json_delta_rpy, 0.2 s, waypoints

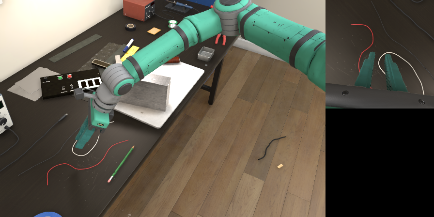R -84 682 829, -31 37 -88, 77 64 0, 23. Camera -552 170 1585, 67 32 -67, 48 -88 6

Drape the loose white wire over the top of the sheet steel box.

{"arm": {"position": {"x": 2.9, "y": -0.2, "z": -22.2}, "rotation": {"roll": 0.0, "pitch": 0.0, "yaw": -0.1}}}
